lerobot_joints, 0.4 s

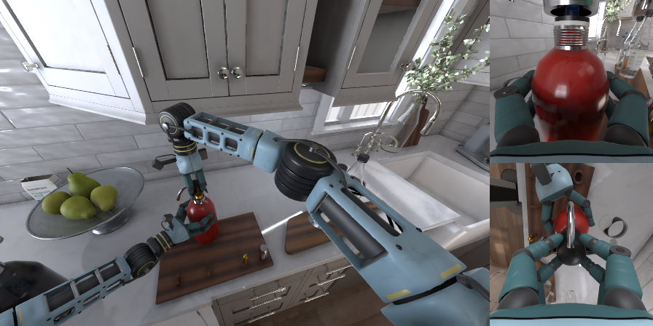R joints 96 -3 -83 50 -90 99 -140, 545 33 293, 0 0 -100, 97 23 0, 22, tips 19 -19 130, 19 19 131, -19 18 130, -19 -18 131. L joints 49 46 -86 92 -128 -24 -84, 546 31 163, 57 -82 0, -82 -57 0, 88, tips 18 51 131, 19 -54 132, -19 -57 132, -19 54 132. Torso joints 862. Base. Camera 139 -21 663, 77 -21 -60, -26 -97 0
{"right_j1.pos": 96.0, "right_j2.pos": -3.2, "right_j3.pos": -83.3, "right_j4.pos": 50.2, "right_j5.pos": -89.7, "right_j6.pos": 98.6, "right_j7.pos": -139.6, "right_grip.pos": 19, "right_thumb_x.pos": 19.2, "right_thumb_y.pos": -18.7, "right_thumb_z.pos": 129.7, "right_index_x.pos": 18.6, "right_index_y.pos": 19.1, "right_index_z.pos": 130.6, "right_middle_x.pos": -18.6, "right_middle_y.pos": 17.9, "right_middle_z.pos": 130.3, "right_ring_x.pos": -18.6, "right_ring_y.pos": -18.4, "right_ring_z.pos": 130.5, "left_j1.pos": 48.7, "left_j2.pos": 45.6, "left_j3.pos": -85.9, "left_j4.pos": 92.5, "left_j5.pos": -127.9, "left_j6.pos": -23.7, "left_j7.pos": -84.1, "left_grip.pos": 79, "left_thumb_x.pos": 18.4, "left_thumb_y.pos": 50.7, "left_thumb_z.pos": 131.4, "left_index_x.pos": 18.6, "left_index_y.pos": -54.0, "left_index_z.pos": 131.7, "left_middle_x.pos": -18.6, "left_middle_y.pos": -57.1, "left_middle_z.pos": 131.6, "left_ring_x.pos": -18.6, "left_ring_y.pos": 53.7, "left_ring_z.pos": 131.9, "t1.pos": 862.1, "forward.pos": 0.0, "left.pos": 0.0, "turn_left.pos": 0.0}

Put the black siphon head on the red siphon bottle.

{"right_j1.pos": 94.4, "right_j2.pos": -2.1, "right_j3.pos": -84.2, "right_j4.pos": 52.3, "right_j5.pos": -90.6, "right_j6.pos": 96.8, "right_j7.pos": -138.8, "right_grip.pos": 6, "right_thumb_x.pos": 18.2, "right_thumb_y.pos": 3.8, "right_thumb_z.pos": 119.0, "right_index_x.pos": 18.6, "right_index_y.pos": -17.8, "right_index_z.pos": 108.6, "right_middle_x.pos": -18.6, "right_middle_y.pos": -17.5, "right_middle_z.pos": 109.3, "right_ring_x.pos": -18.6, "right_ring_y.pos": 18.1, "right_ring_z.pos": 108.8, "left_j1.pos": 48.6, "left_j2.pos": 45.6, "left_j3.pos": -86.0, "left_j4.pos": 92.4, "left_j5.pos": -128.0, "left_j6.pos": -23.9, "left_j7.pos": -84.2, "left_grip.pos": 66, "left_thumb_x.pos": 18.3, "left_thumb_y.pos": 21.6, "left_thumb_z.pos": 130.4, "left_index_x.pos": 19.6, "left_index_y.pos": -7.0, "left_index_z.pos": 126.7, "left_middle_x.pos": -17.6, "left_middle_y.pos": -13.1, "left_middle_z.pos": 129.7, "left_ring_x.pos": -17.6, "left_ring_y.pos": 9.7, "left_ring_z.pos": 128.9, "t1.pos": 862.1, "forward.pos": -0.2, "left.pos": 0.0, "turn_left.pos": 0.0}
